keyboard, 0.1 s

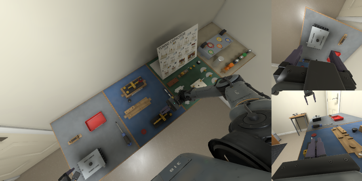R 191 873 169, -80 19 -56, -57 0 82, 8. L -298 736 -200, 0 99 14, -69 -10 71, 94. Base. Head -36 69. Camera 956, 0 93 36, 100 0 0

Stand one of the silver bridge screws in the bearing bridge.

R> f1 s1 x8
